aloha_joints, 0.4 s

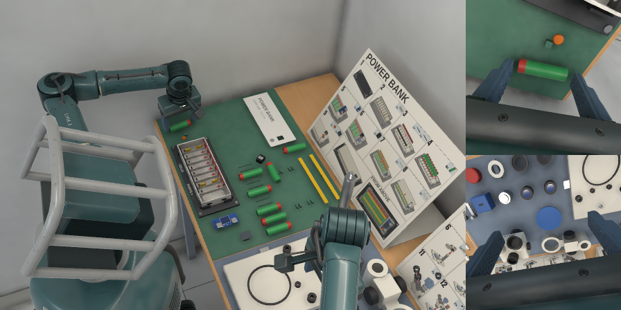R joints 141 42 -109 104 -50 98 -122, 376 -178 270, 0 0 -100, 0 100 0, 110. L joints 78 99 -80 108 81 -90 106, 315 550 28, -2 18 -98, -99 -12 0, 76. Torso joints 247. Base. Camera 85 -511 1125, 23 61 -76, 93 -36 -1
[1.354, 1.732, -1.404, 1.881, 1.417, -1.566, 1.849, 0.69, 2.464, 0.730, -1.909, 1.814, -0.880, 1.705, -2.124, 1.00, 0.247, 0.000, 0.000, 0.000]

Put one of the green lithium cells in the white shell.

[1.347, 1.733, -1.410, 1.879, 1.414, -1.551, 1.847, 0.69, 2.464, 0.730, -1.909, 1.814, -0.880, 1.705, -2.125, 1.00, 0.247, 0.000, 0.000, 0.000]
